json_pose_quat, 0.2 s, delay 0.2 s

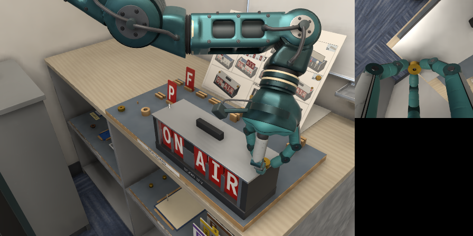R 503 -254 152, 0 0 -100, 80 60 0, 23, tips 0 -20 151, 18 11 152, -16 9 152. Base. Camera 220 -598 555, 25 78 -57, 94 -34 -6
{"arm": {"position": [0.503, -0.254, 0.152], "rotation": [0.001, -0.446, -0.895, 0.000], "gripper": 0.023, "thumb": [0.000, -0.020, 0.151], "index": [0.018, 0.011, 0.152], "middle": [-0.016, 0.009, 0.152]}, "base": [0.000, 0.000, 0.000]}

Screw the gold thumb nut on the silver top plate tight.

{"arm": {"position": [0.502, -0.254, 0.152], "rotation": [0.001, -0.003, -1.000, -0.002], "gripper": 0.025, "thumb": [0.000, -0.021, 0.152], "index": [0.018, 0.010, 0.151], "middle": [-0.018, 0.010, 0.151]}}
